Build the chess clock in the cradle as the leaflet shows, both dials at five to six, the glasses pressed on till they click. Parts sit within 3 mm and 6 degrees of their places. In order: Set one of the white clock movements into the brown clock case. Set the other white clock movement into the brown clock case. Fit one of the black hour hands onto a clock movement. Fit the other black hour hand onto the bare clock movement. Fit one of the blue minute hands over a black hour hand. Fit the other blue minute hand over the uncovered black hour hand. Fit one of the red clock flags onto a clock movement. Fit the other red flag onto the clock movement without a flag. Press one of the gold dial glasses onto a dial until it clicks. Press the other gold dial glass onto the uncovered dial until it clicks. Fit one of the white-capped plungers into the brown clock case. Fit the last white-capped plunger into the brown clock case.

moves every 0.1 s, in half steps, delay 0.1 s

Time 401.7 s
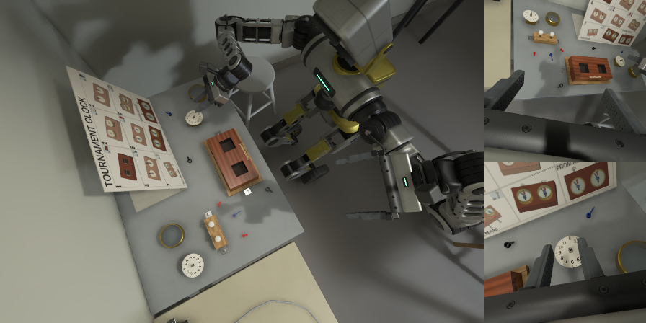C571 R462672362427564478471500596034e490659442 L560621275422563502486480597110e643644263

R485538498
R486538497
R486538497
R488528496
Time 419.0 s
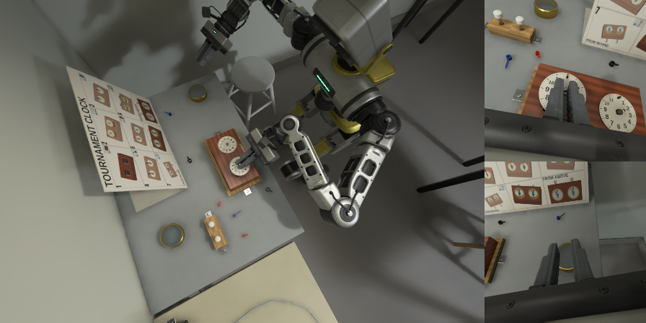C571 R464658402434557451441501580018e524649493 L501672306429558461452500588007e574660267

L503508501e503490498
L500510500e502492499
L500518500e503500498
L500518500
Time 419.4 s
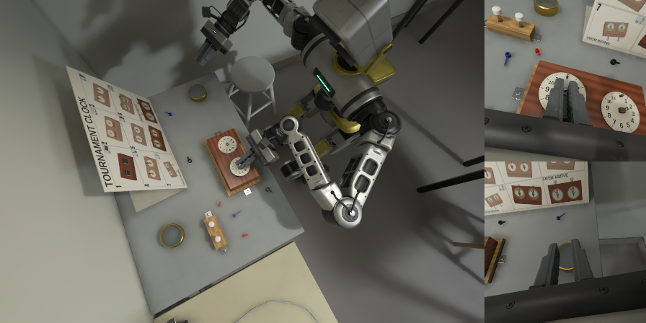C571 R464658402434557451441501580018e524649493 L501675306429558461452500588007e575658266

R500498500 L500516500
L500516500
L500512500
L500508500
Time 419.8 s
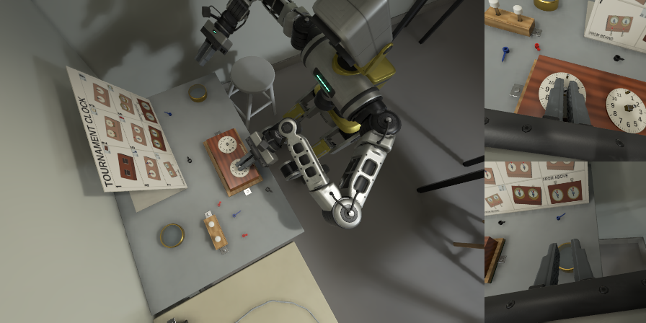C571 R464658402434557451441501580018e524649493 L501679306429558461452500588007e576659266

hold
hold
hold
L500500500500500500511
hold
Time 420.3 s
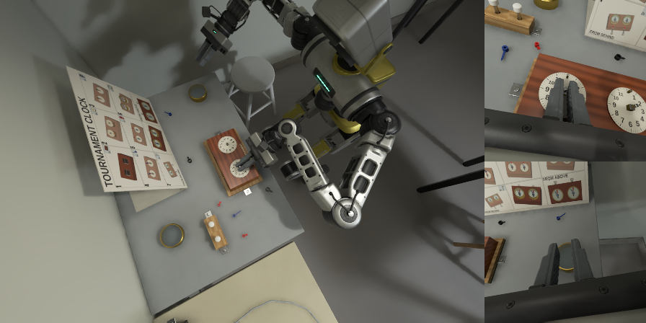C571 R464658402434557451441501580018e524649493 L501679306429558461452500588007e576660266

hold
hold
L500490500
L500472500
L500458488500510500500
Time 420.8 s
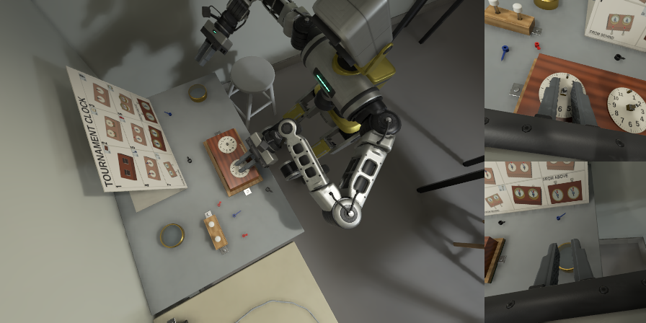C571 R464658402434557451441501580018e524649493 L501678306429558461452500588018e576658266

L503456470501528497500
L505464450500544496516
L499478437500554496500
L512494436501558494500
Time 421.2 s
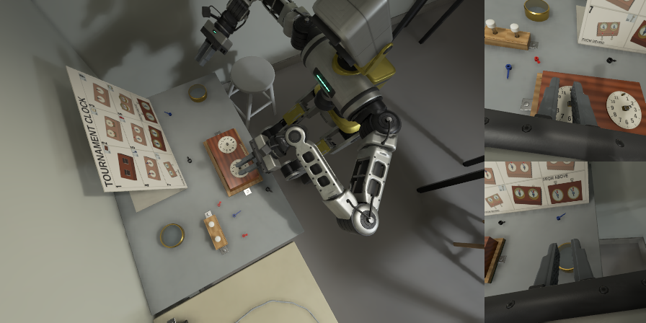C571 R464658402434557451441501580018e524649493 L501669298423560479475501597033e595655258

L542502446501560494500
L573508462501556497500
L597516478499552498500
L601530492499546498500
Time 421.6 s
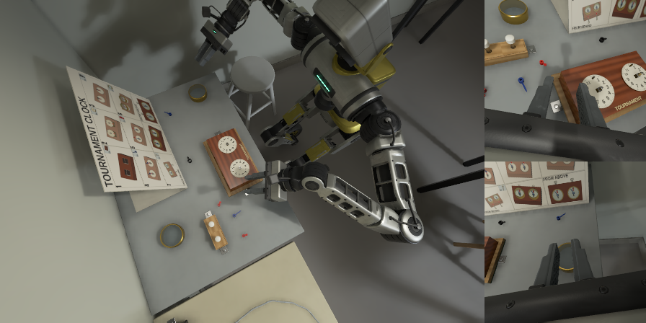C571 R464658402434557451441501580018e524649493 L513670288423563512516501599034e624653257

L587544500501542497500
L563550506501534497500
L533546508501526497500
L514534508501518497500
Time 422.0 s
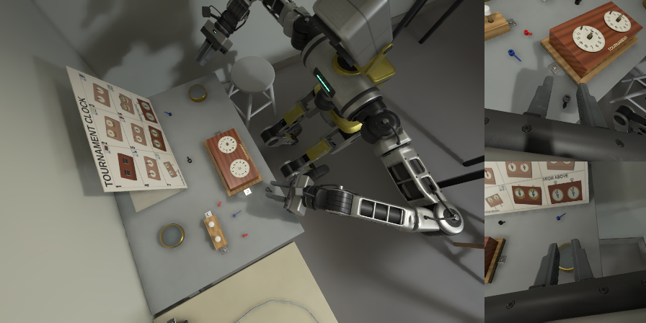C571 R464658402434557451441501580018e524649493 L529679287430563533543500590034e639651261

L503516505499510498500
L501504502
hold
L500500500
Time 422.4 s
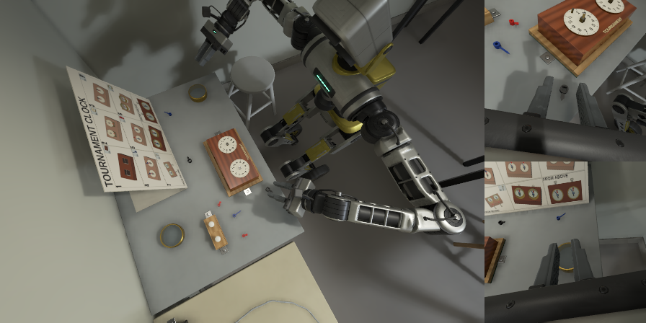C571 R464658402434557451441501580018e524649493 L530682288433564537548500587034e639651261

L498508504
L494522509500504500500
L492532510502508499500
L490534511502508499500
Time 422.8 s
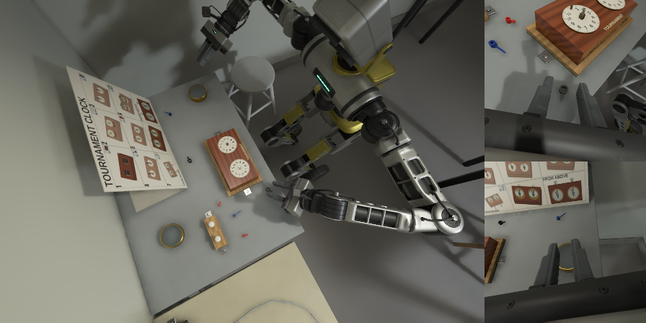C571 R464658402434557451441501580018e524649493 L529685289434564538550500586034e638651260

L490528511
L493522507
L495516503
L497512502
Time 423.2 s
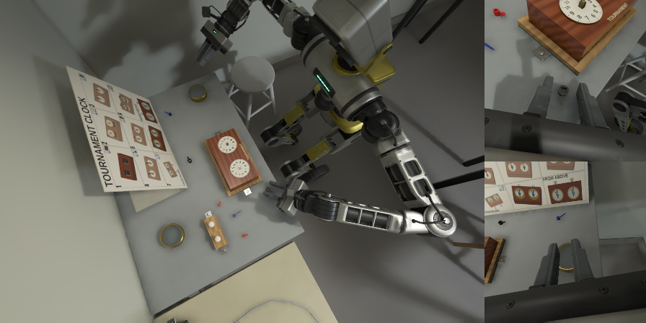C571 R464658402434557451441501580018e524649493 L527691291435564541553499585034e634654259

L497508502
L498504501
L500502500
L500502500499502498474
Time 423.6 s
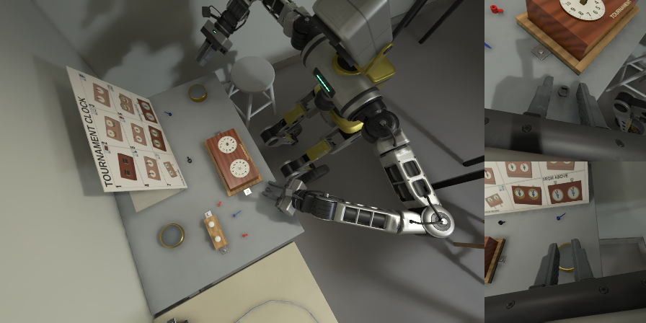C571 R464658402434557451441501580018e524649493 L527693291435564541553500585034e634654259

hold
L498500501500500500500
hold
L500500500
hold
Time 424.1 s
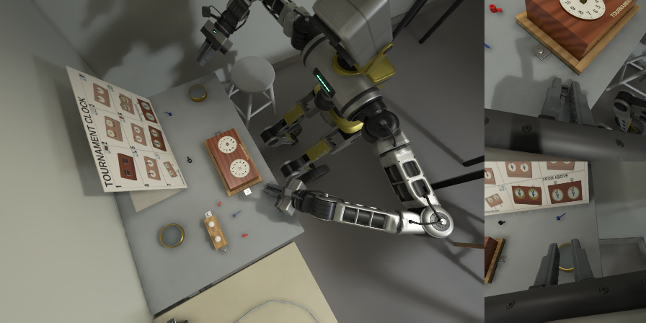C571 R464658402434557451441501580018e524649493 L527693291436565541553499585013e633654259

L500500500500500500504
hold
L500500500
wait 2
L499480498500496500500
L493460497500490500500
L474444492500476500500
L449434487500464500500e462496488
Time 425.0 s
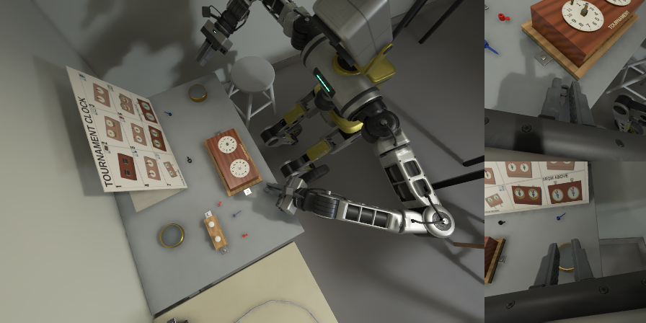C571 R464658402434557451441501580018e524649493 L524685291432565535545499589013e632654259

L426430487500456500500
L413432492500450500500
L415444508500446500500
L429458522500442500500
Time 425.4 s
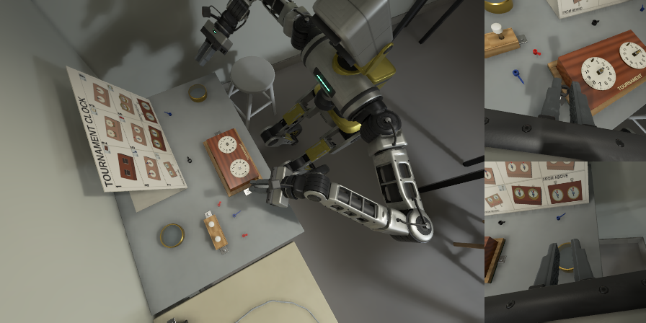C571 R464658402434557451441501580018e524648493 L507671290425565509511500599013e612654256

L455478542500440500500
L482494555500442500500
L496504559501448502500e392486531
L502514553501454502500
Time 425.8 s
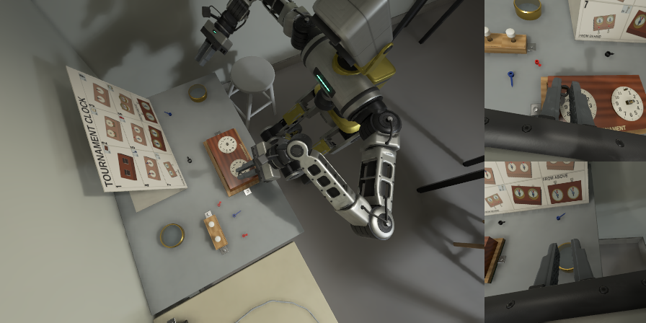C571 R464658402434557451441501580018e524649493 L501669300427565477470499595013e587652260

L499522536500466500500
L496526521500476500500
L498520508500486500500
hold
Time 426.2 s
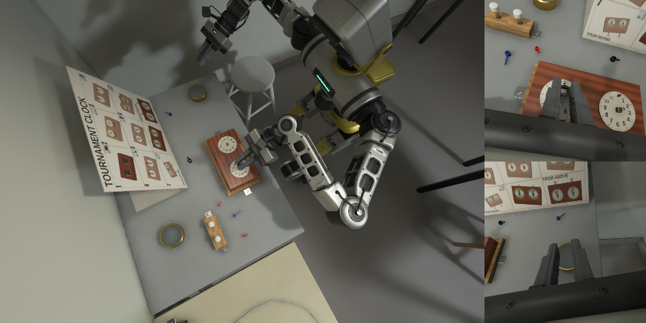C571 R464658402434557451441501580018e524649493 L501673306433564463452500588013e575652266

hold
hold
L502506499502502499500
L502512499
L502516499
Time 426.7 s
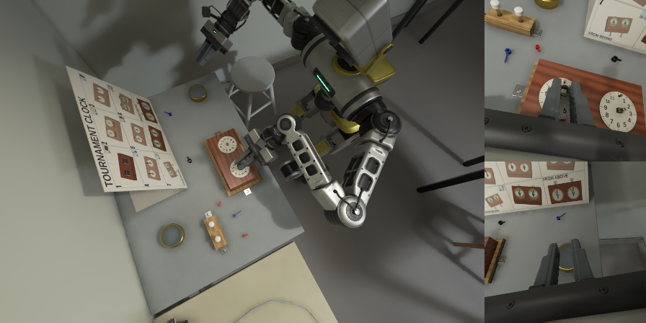C571 R464658402434557451441501580018e524649493 L501674306433565464452499588013e575653266

L503518501
L501514502
L500510500
L500506500
